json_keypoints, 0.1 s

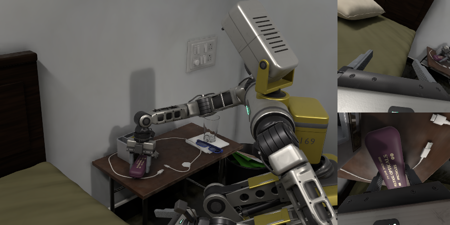R 498 -202 24, 3 21 -98, -99 12 0, 58. L 379 377 204, 88 -36 -32, -36 -93 6, 110. Camera 269 1211 894, 8 -92 -39, -99 -10 4
{"right": {"points": [494.7, -226.7, 141.0, 536.7, -206.8, 23.6, 459.0, -197.4, 23.5]}, "left": {"points": [273.8, 419.8, 242.5, 355.8, 316.3, 208.2, 402.2, 437.5, 199.8]}}

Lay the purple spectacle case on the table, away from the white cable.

{"right": {"points": [488.1, -227.3, 177.8, 528.3, -207.5, 60.6, 455.4, -198.3, 60.2]}, "left": {"points": [273.8, 419.9, 242.5, 355.8, 316.4, 208.3, 402.2, 437.5, 199.9]}}
